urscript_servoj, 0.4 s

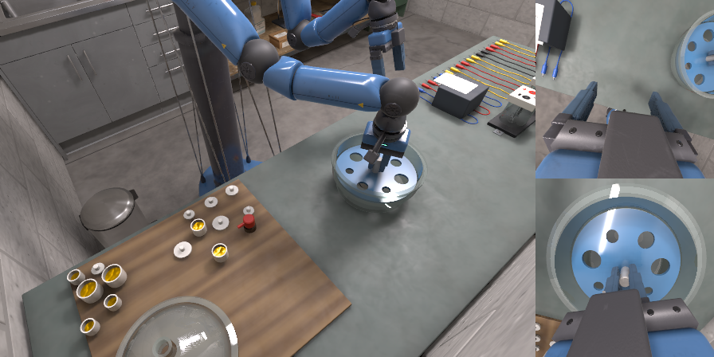R joints -14 42 54 10 -97 -95, 641 -34 87, -6 15 -99, 93 35 0, 18. L joints -1 8 126 0 -111 1, 508 209 184, 39 0 -92, 0 -100 0, 94. Torso joints 747. Base. Camera 850 -601 663, -49 44 -75, 71 70 -5
servoj([-0.2508, 0.7417, 0.9407, 0.1664, -1.6986, -1.6629]) # right
rq_move(207) # right
servoj([-0.0189, 0.1375, 2.1967, -0.0086, -1.9338, 0.0137]) # left
rq_move(0) # left
set_torso([0.747])
set_base([0.000, 0.000, 0.0000])

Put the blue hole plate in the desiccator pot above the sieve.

servoj([-0.2507, 0.7436, 0.9359, 0.1664, -1.6961, -1.6635]) # right
rq_move(172) # right
set_base([0.000, 0.000, 0.0002])
